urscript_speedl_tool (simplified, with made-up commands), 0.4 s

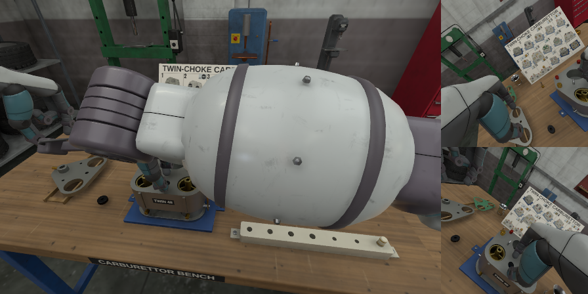R -127 317 327, 0 100 7, -1 -7 100, 11, tips 21 36 153, 23 81 155, 9 54 86. L -369 239 383, -1 100 0, -19 0 -98, 23, tips 21 -28 154, 23 -88 155, 8 -54 93. Camera 1284, -1 59 81, 100 1 0

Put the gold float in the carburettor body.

right: speedl(in_tool([0.000, 0.002, -0.033, 0.00, 0.00, 0.00]), a=5)
right: rq_move(235)
right: set_thumb([0.000, 0.003, 0.000])
right: set_index([0.001, -0.005, 0.000])
right: set_middle([0.000, 0.000, 0.015])
left: speedl(in_tool([0.000, 0.000, 0.000, 0.00, 0.00, 0.00]), a=5)
left: rq_move(205)
left: set_thumb([0.000, 0.000, 0.000])
left: set_index([0.000, 0.000, 0.000])
left: set_middle([0.000, 0.000, 0.000])
